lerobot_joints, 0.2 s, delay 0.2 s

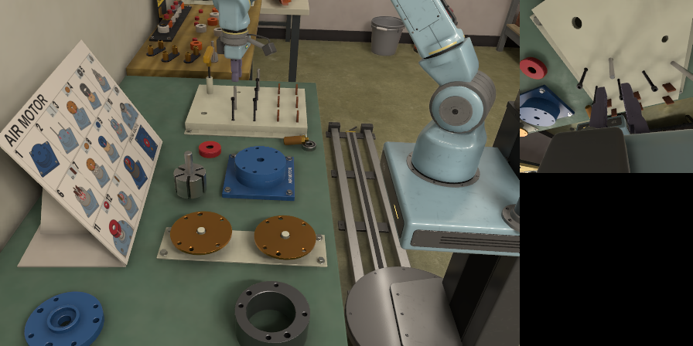R joints 29 34 19 94 -31 65 -15, 573 -150 100, -1 0 -100, -15 -99 0, 20. Torso joints 482. Base. Camera 447 932 574, 4 -81 -58, -100 -7 2
{"j1.pos": 29.4, "j2.pos": 33.9, "j3.pos": 19.5, "j4.pos": 93.6, "j5.pos": -30.5, "j6.pos": 64.6, "j7.pos": -14.7, "grip.pos": 28, "t1.pos": 482.1, "forward.pos": 0.0, "left.pos": 0.0, "turn_left.pos": 0.0}

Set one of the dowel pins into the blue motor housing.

{"j1.pos": 29.6, "j2.pos": 34.3, "j3.pos": 19.3, "j4.pos": 93.2, "j5.pos": -30.6, "j6.pos": 64.4, "j7.pos": -14.9, "grip.pos": 28, "t1.pos": 482.1, "forward.pos": 0.0, "left.pos": -0.2, "turn_left.pos": 0.0}
